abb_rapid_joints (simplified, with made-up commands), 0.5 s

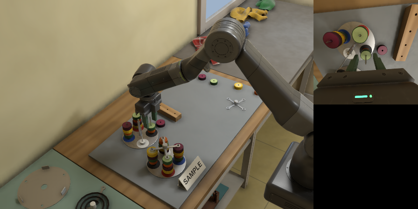R joints -17 55 64 0 61 17, 670 115 76, 0 0 -100, 0 -100 0, 44. Torso joints 449. Base. Camera -3 862 983, 50 -59 -63, -79 -60 -6
MoveAbsJ [-16.7,55.3,63.8,0.0,60.8,16.6], v10, fine, tool0;
g_MoveTo 44.5;
Set_torso [449.3];
Set_base [0.0,0.0,0.0];

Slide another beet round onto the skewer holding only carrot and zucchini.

MoveAbsJ [-16.7,54.4,63.4,0.0,62.1,16.5], v30, fine, tool0;
Set_base [-0.1,0.0,0.0];
